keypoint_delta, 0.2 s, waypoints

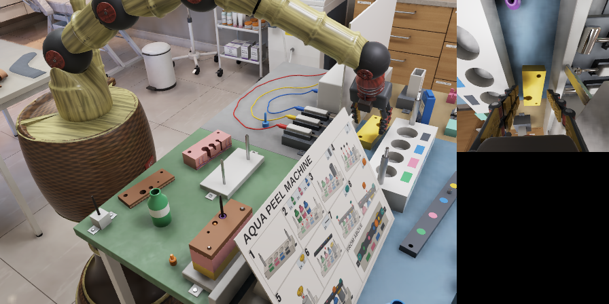R 363 609 926, 25 87 43, -83 -4 56, 61. Base. Camera 1569, -4 60 80, 100 7 0

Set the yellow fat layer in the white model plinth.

R499515503501500499501501499 B500500500
